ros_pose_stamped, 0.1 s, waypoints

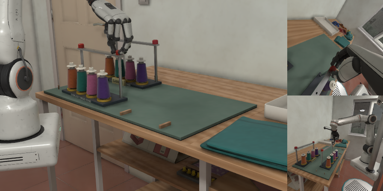R 424 319 224, 0 0 -100, 70 -72 0, 18, tips 15 45 177, 35 85 177, 9 85 178, -14 61 80, -31 59 73. Base. Camera 281 -1173 466, 15 95 -28, 99 -16 -3
pose: {position: {x: 0.4241, y: 0.3193, z: 0.2237}, orientation: {x: -0.927, y: -0.376, z: 0.000, w: 0.000}}
gripper: {position: 0.0184}
thumb: {thumb_x: 0.0152, thumb_y: 0.0454, thumb_z: 0.1766}
index: {index_x: 0.0349, index_y: 0.0847, index_z: 0.1774}
middle: {middle_x: 0.0088, middle_y: 0.0854, middle_z: 0.1782}
ring: {ring_x: -0.0141, ring_y: 0.0607, ring_z: 0.0798}
little: {little_x: -0.0309, little_y: 0.0591, little_z: 0.0725}
base: {forward: 0.0000, left: 0.0000, turn_left: 0.000}

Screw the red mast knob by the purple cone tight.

pose: {position: {x: 0.4236, y: 0.3191, z: 0.2234}, orientation: {x: -0.915, y: -0.404, z: 0.000, w: 0.000}}
gripper: {position: 0.0223}
thumb: {thumb_x: 0.0142, thumb_y: 0.0443, thumb_z: 0.1755}
index: {index_x: 0.0351, index_y: 0.0884, index_z: 0.1764}
middle: {middle_x: 0.0088, middle_y: 0.0894, middle_z: 0.1771}
ring: {ring_x: -0.0148, ring_y: 0.0606, ring_z: 0.0795}
little: {little_x: -0.0303, little_y: 0.0590, little_z: 0.0725}
base: {forward: 0.0000, left: 0.0002, turn_left: 0.001}
